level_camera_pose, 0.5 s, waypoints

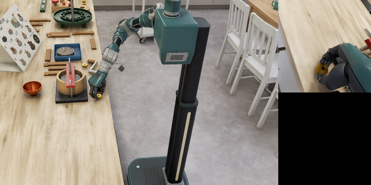R -158 1029 1401, 2 100 0, -64 1 -77, 23, tips 15 30 123, 24 68 125, 6 67 124, -10 40 59, -21 40 54. Base. Camera 1959, 3 58 81, 100 -6 0
R460757600502600500436501423023t500500500i500500500m500500500r500500500l500500500 B500500500

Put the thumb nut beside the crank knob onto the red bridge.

R457747599502600500466501406008t503526490i498486495m500487495r499502497l500501498
